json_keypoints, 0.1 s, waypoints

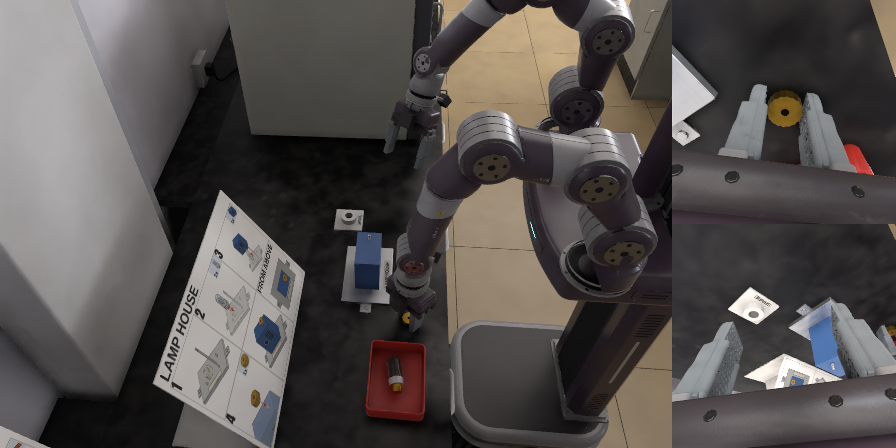R 417 -155 169, 22 31 -93, -82 58 0, 78. L 394 197 13, 0 0 -100, -72 69 1, 31. Base. Camera 438 856 1047, 10 -66 -74, -99 -10 -4
{"right": {"points": [391.2, -191.8, 280.7, 457.1, -183.2, 169.4, 376.9, -126.6, 169.6]}, "left": {"points": [394.1, 196.0, 133.2, 375.2, 214.1, 13.4, 411.9, 178.9, 13.1]}, "base": [0.0, 0.0, 0.000]}

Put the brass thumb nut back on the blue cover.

{"right": {"points": [391.0, -190.8, 280.5, 456.8, -182.3, 169.2, 376.6, -125.7, 169.3]}, "left": {"points": [393.0, 196.4, 134.0, 385.3, 203.9, 14.0, 400.0, 189.7, 13.9]}}
